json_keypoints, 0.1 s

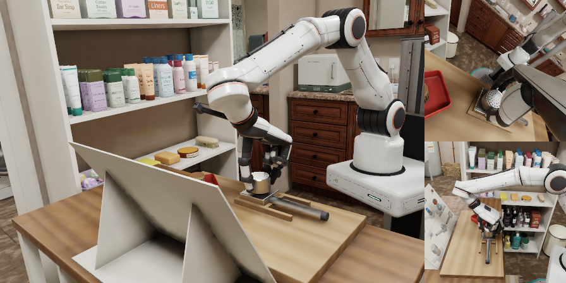R 546 49 87, 1 -1 -100, -94 -33 -1, 53, tips 21 27 177, 34 101 178, 9 101 177, -15 61 79, -31 60 72. Base. Camera 983 778 446, -37 -88 -28, -91 41 -6
{"arm": {"points": [544.2, 50.7, 207.3, 580.2, 61.7, 87.6, 511.1, 37.2, 87.0], "thumb": [20.9, 26.6, 176.6], "index": [33.9, 101.4, 178.0], "middle": [8.7, 101.0, 177.3], "ring": [-14.7, 61.2, 79.5], "little": [-31.3, 59.5, 72.1]}, "base": [0.0, 0.0, 0.000]}

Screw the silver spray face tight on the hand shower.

{"arm": {"points": [543.8, 49.4, 207.6, 580.6, 61.5, 87.9, 509.3, 36.5, 87.3], "thumb": [21.9, 25.6, 176.6], "index": [33.8, 102.8, 178.1], "middle": [8.7, 102.4, 177.4], "ring": [-15.0, 61.7, 79.1], "little": [-30.6, 59.4, 72.1]}, "base": [0.1, 0.0, -0.001]}
